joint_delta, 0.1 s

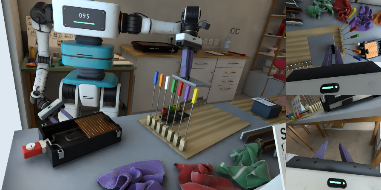R joints -27 12 -11 95 -93 45 -74, 298 -33 676, 42 82 -39, 71 -56 -43, 50. L joints 93 104 -77 120 -88 87 50, 355 487 1028, 30 1 -95, 54 -82 16, 12. Torso joints 374. Base. Camera 1137 244 1241, -92 8 -38, 4 99 11

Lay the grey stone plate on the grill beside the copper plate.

R500500500499501500499500 L510418547494515550574489
